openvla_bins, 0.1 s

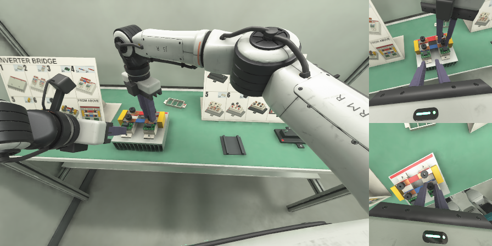R -136 -27 518, -1 68 73, 78 45 -42, 22. L -217 22 421, 9 6 99, 99 10 -9, 32. Base. Camera 472, 0 -68 -73

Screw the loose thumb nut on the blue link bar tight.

128 128 128 126 157 158 26 128 128 128 128 128 128 63 128 128 128
